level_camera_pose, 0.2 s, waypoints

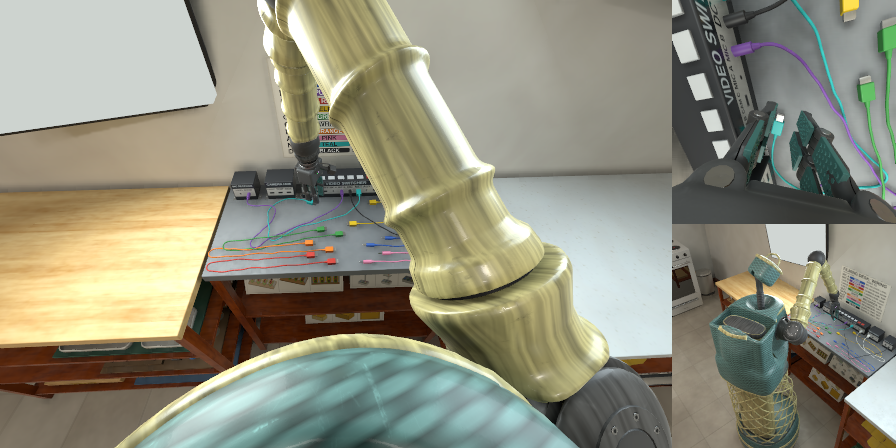R -77 634 699, 5 99 13, -41 14 -90, 29. Base. Head -24 49. Camera 703, 0 75 66, 100 0 0
R481658425505599513459514410029 B500500500 E500500

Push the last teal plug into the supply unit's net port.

R481663426505599514461515409029
